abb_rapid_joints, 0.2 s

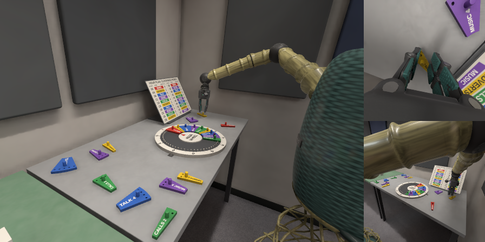R joints 138 60 17 87 -64 -65 -92, 717 -650 52, -1 1 -100, 99 14 -1, 28. Torso joints 559. Camera 353 644 417, 36 -87 -33, -92 -40 5
MoveAbsJ [138.1,60.1,17.5,86.8,-63.6,-65.4,-91.8], vmax, fine, tool0;
g_MoveTo 27.6;
Set_torso [559.2];

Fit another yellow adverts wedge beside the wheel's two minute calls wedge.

MoveAbsJ [137.8,60.2,17.4,86.4,-63.6,-65.2,-92.1], vmax, fine, tool0;
